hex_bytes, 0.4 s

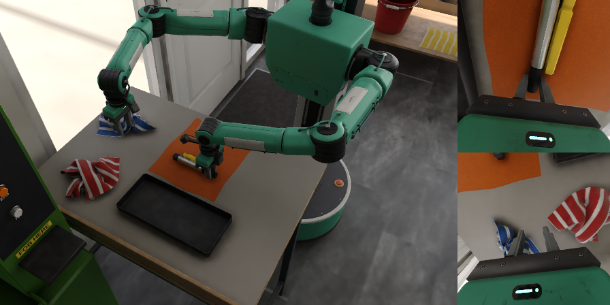R -369 1010 1019, -1 100 1, -50 0 -87, 39. L -63 1122 903, 0 100 1, 50 0 87, 24. Base. Camera 1941, 0 75 66, 100 0 0

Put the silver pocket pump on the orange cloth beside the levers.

800800800800800800A528007FB80C7FD7F67E3A84800800800
